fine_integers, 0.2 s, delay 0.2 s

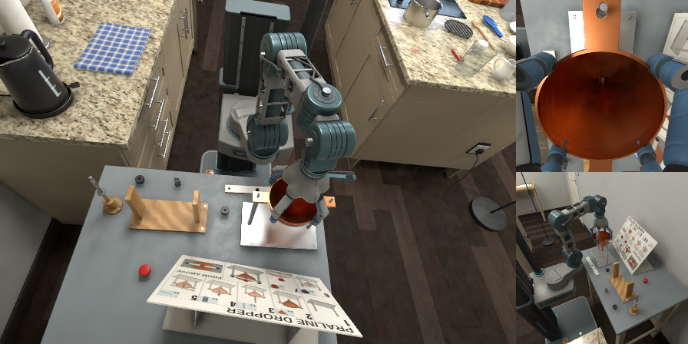R 474 117 210, 0 0 -100, 71 -71 0, 135, tips 0 -78 158, 77 0 158, 0 75 158, -76 0 158. Base. Camera 778 -69 846, -51 12 -85, 0 99 14
47354,11716,21008,29004,12050,2,13477,0,-7831,15764,7712,0,15805,0,7547,15850,-7645,0,15819,0,0,0

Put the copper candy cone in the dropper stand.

47327,11728,20896,29036,12058,-5,12993,0,-7941,15763,7818,0,15803,0,7655,15848,-7755,0,15817,14,0,0
